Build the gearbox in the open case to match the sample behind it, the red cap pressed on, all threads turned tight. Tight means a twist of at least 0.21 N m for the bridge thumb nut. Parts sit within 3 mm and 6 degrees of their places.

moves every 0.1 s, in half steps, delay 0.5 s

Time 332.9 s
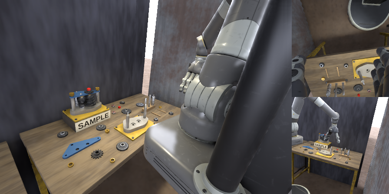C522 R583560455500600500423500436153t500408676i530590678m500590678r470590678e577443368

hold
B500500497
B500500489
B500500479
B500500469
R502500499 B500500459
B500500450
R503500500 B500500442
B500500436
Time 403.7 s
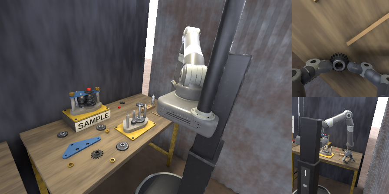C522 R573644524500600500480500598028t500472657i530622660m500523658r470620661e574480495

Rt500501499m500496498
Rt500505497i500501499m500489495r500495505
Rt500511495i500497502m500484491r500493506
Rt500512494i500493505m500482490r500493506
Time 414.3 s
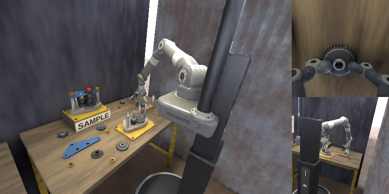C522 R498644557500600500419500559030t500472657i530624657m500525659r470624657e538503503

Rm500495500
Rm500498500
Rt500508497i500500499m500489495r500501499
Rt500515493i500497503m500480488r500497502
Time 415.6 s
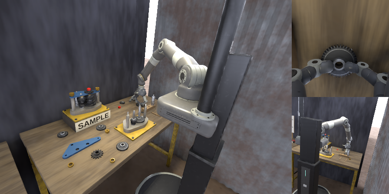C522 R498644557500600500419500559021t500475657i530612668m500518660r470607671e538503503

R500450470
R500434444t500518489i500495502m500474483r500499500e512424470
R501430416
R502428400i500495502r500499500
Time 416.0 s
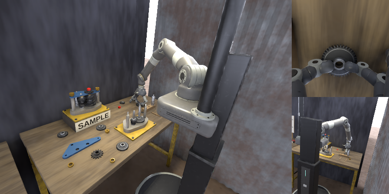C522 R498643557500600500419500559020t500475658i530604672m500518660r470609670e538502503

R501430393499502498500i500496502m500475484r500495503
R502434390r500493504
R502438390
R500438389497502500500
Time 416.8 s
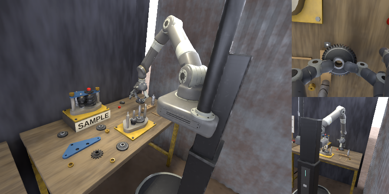C522 R498616521499600501420499560020t500474659i530595676m500517660r470601674e539466481

R502448385499502498500
R503458389
R505470401
R502490428
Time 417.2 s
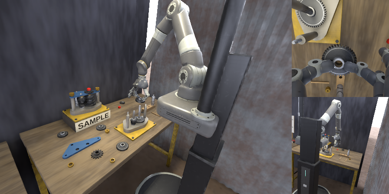C522 R498603496499600501420499561020t500474659i530594677m500517660r470598675e541451463

R500512457
R500516480
hold
hold
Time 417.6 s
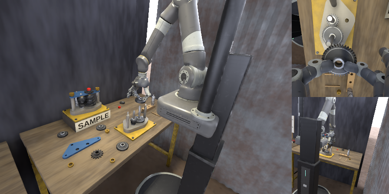C522 R499594472499600502421498561020t500474659i530594677m500517660r470596676e545442443

R500498500
hold
hold
R500502500494502499500
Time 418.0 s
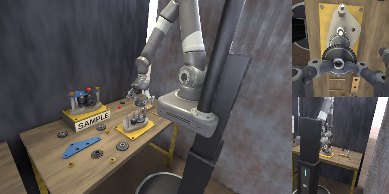C522 R499597466500600501421499561020t500474659i530594677m500517660r470596676e543442442

R498506501491502494500
R499508506491500494500
R498512504491500494500
R500512500
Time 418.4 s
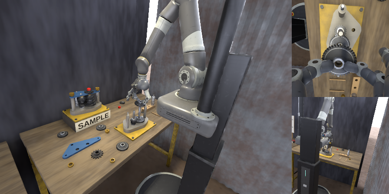C522 R499597466500600500421500561020t500474659i530594677m500517660r470596676e543442443

R500514500t500519488m500475485r500499501
R500518500
R500526500e487516525
R500538500
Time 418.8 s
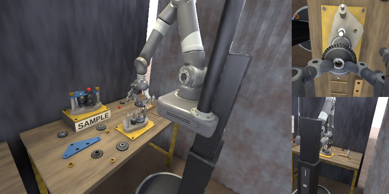C522 R498599466504600493422507562020t500474659i530594677m500517660r470596676e541445449

R500552500
R500558500
R500558500
R500554500
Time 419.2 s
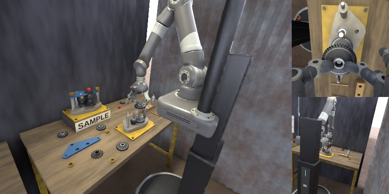C522 R498604466504600493422508562020t500475659i530594677m500518661r470595676e538448454

R500548500
R500534500
R500520500
R500508500
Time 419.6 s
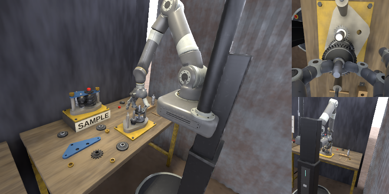C522 R498617467504600493422508562020t500475659i530594677m500518661r470595677e529455462

hold
hold
Rt500510494m500486493
Rt500501500m500499500
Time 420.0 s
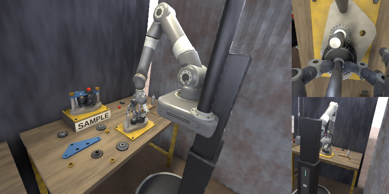C522 R498625467504600493422508562020t500475659i530594677m500518661r470595677e522461465

Rt500498500m500501500
Rt500497500m500503500
Rt500496499m500505500
Rt500493499i500509496m500511500r500508496
Rt500496499i500517491m500508500r500517491
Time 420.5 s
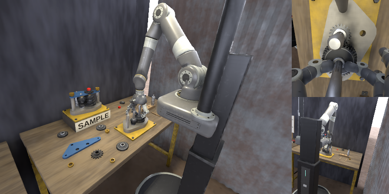C522 R498625467504600493422507562020t500475659i530594677m500518660r470595677e522461465

R500498500t500499500i500517490r500522486
R500492500t500501500i500516489r500519487
R501482502500498500500i500514489r500514489
R506464511500494500500i500512491r500509493
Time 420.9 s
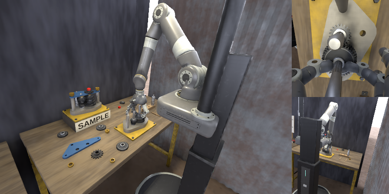C522 R498626467504600493422507562026t500472659i530594677m500521660r470595677e521461465

R505446526500490500500i500508493r500505496
R495438546500488500500
R479442564500488500500i500502498r500501499
R452460579500488500500
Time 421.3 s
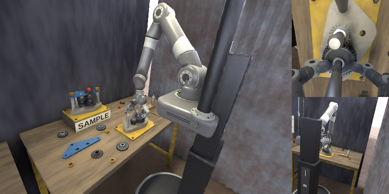C522 R498624467504600493421507561035t500470658i530614665m500528661r470617663e523460464

R430480589501486502500
R426500597502474503500
R434514601502460503500
R442524605502454503500
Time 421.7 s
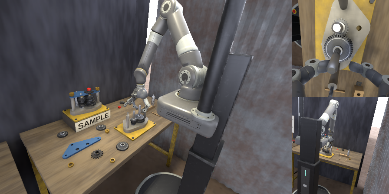C522 R498612474504600494417507555035t500470658i530623658m500528661r470624658e535454463

R446532607502450503500
R446534607504448505500e490576566
R446534607504446505500
R448536606504446505500
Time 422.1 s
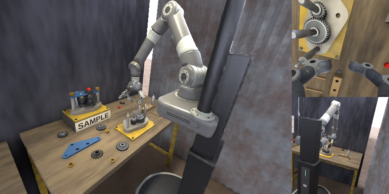C522 R484609495504600495408505540035t500470658i530625656m500528661r470625657e532462473

R446540604504446505500
R449542602504448505500
R451542598504448505500
R457540586502454503500
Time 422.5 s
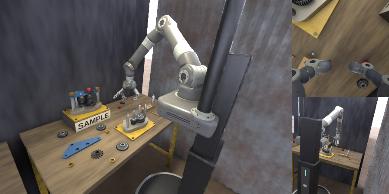C522 R472616519503600497400503502035t500470658i530625656m500528661r470625657e530479488

R462540572502462503500
R466540561502468503500
R477540543504478502500
R487536523503488500500
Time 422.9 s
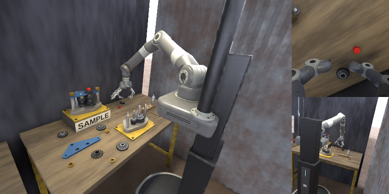C522 R460625542501600498408500461035t500470658i530625656m500528661r470625657e525501497

R493520508503494500500
R497506502
hold
hold
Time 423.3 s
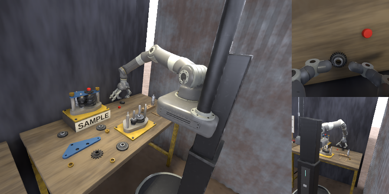C522 R453634557500600498422499437035t500470658i530625656m500528661r470625657e518521499

R500510500500502500500
R497520500501506502500
R497522500
R498518501m500499499
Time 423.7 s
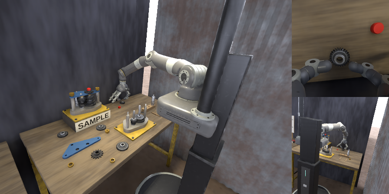C522 R452638559500600500425500434035t500470658i530625656m500528661r470625657e517525499

R500516500t500503499i500498502m500495498r500498501
R500514500t500501500i500500501m500499500r500500499
R500508500t500504498i500497503m500495498r500498502
Rt500501500i500501500m500501501r500502499
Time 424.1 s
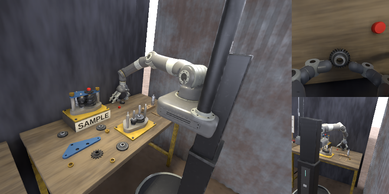C522 R451641559500600500423500436035t500470658i530625656m500528661r470625657e516527499

hold
Rt500503500m500497501
Rt500504500
Rt500501500m500495500
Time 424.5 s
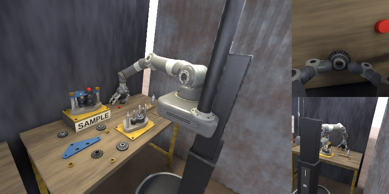C522 R451644559500600500423500436031t500471658i530625657m500525660r470623658e516530499

Rt500499500m500495500
Rt500502499i500499501m500496498
Rt500507497i500494505m500489495r500497503
Rt500512494i500493506m500483490r500493506
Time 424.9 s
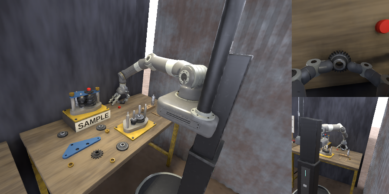C522 R451644559499600500423500436028t500473658i530624657m500524660r470624657e516529499

Rt500512494i500492506m500482490r500490508
Rt500513494i500492506m500482490
Rt500513495i500492506r500492506
Ri500492505m500481491r500492505
Ri500492505m500481490r500492505
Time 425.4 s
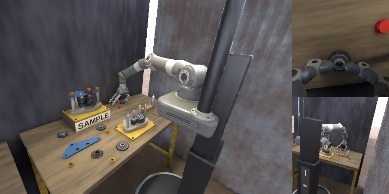C522 R451644559499600500423500436022t500475657i530621660m500520659r470622660e516529499

Ri500492505r500492505
Ri500492505r500492505
R500494500i500492505r500492504
R502486496i500491504r500495503
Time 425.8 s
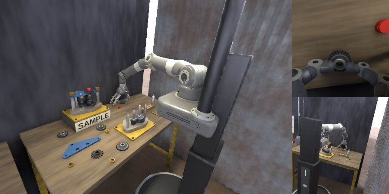C522 R451644559500600500423500436021t500476657i530611667m500520659r470612668e516529499

R506470485500504500500
R511456469500510500500t500512493i500495502r500497501
R520448447500518500500r500498500e532410503
R526450429499522498500
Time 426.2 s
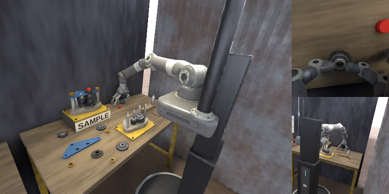C522 R451643559499600500423500436020t500476658i530602673m500520660r470602673e516529499

R531452416497524500500m500482490r500497501
R533450404498528501500
R536450399499530498500
R538452398497530500500
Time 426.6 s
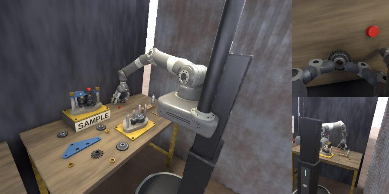C522 R454635552499600501419500442020t500476658i530595676m500519660r470597675e520514499

R538456398497530500500
R537458401499530498500
R536458399499530498500
R535458398496530498500
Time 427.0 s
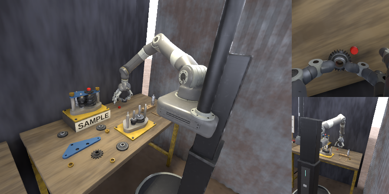C522 R461624532499600501408500460020t500476658i530595676m500519660r470595676e527491494

R537460396496530498500e516436445
R537460396497530500500
R535462398497530500500
R535462398499532498500
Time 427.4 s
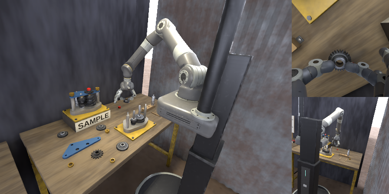C522 R470615509499600501401499483020t500476658i530595676m500519660r470595676e530472482

R537464396499532498500
R539466397497530500500
R535476405497528500500
R530486417499526498500
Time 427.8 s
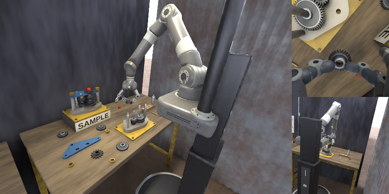C522 R478606486499600500400499507020t500476658i530595676m500519660r470595676e533457467

R519502440498518497500
R510516464497510500500
R505516486
R502506496
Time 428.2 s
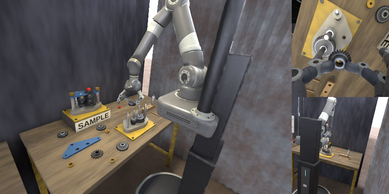C522 R486599463499600501405498531020t500476658i530595676m500519660r470595676e537446449

hold
hold
R500504503498500497500t500513492m500483491
R500508503496500495500
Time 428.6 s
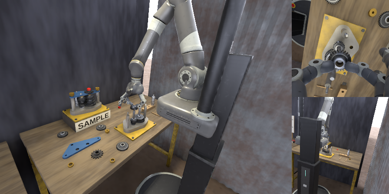C522 R489601454499600500408499540020t500476658i530595676m500519660r470595676e536445445

R500512503497500492500
R501512502498500494500
R501514502498500497500
R501514502
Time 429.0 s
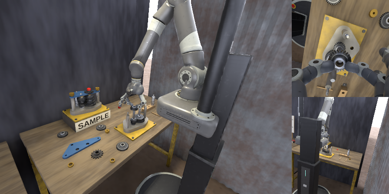C522 R489602454500600499408500540020t500476658i530595676m500519660r470595676e535445446

R500516500
R500522500
R500534500
R500544500
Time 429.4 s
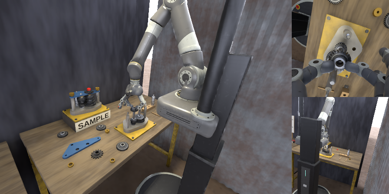C522 R490605455504600497408505540020t500476658i530595676m500519660r470595676e532448450

R500546500
R500542500
R500532500
R500518500
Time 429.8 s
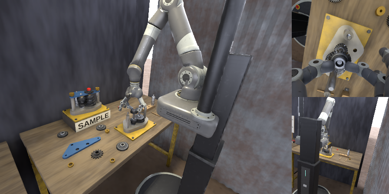C522 R490611455504600497408505540020t500476658i530595676m500519660r470595676e527451452

R500508500
hold
hold
Rm500483492
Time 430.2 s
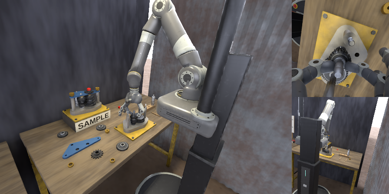C522 R489620455504600497408505540020t500476658i530595676m500519660r470595676e518457455

Rt500506497m500492497
R502500499t500499500m500499500
Rt500498500m500501500
Rt500497500m500503500
Rt500496500m500505500
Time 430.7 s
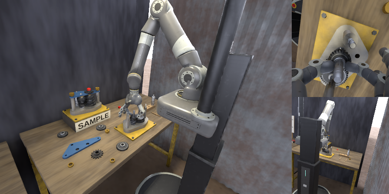C522 R489621455504600497408505540020t500476658i530595676m500519660r470595676e517458455

Rt500494500i500510495m500508500r500510495
Rt500496499i500517491r500519489
R500498500i500517491r500520488
R500492500i500516489r500519487
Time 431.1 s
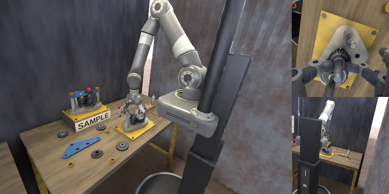C522 R489621455504600497408505540022t500475658i530595676m500520660r470595676e517458455

R499480498i500514489r500513490e520488500
R497460490500502500500t500500501i500511491e536474490
R495442474500506500500r500505496e547462472
R495430448500508500500i500504497r500503498e552454450
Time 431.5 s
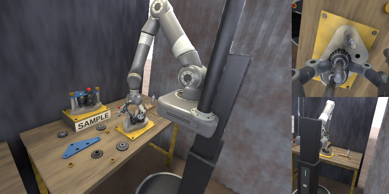C522 R490621454504600497408505540034t500470658i530609669m500527660r470610668e517458455

R496432430501510502500e549454435
R494460419501510502500e520472444
R490496417500508500500e486494463
R484528427500506500500e453514478
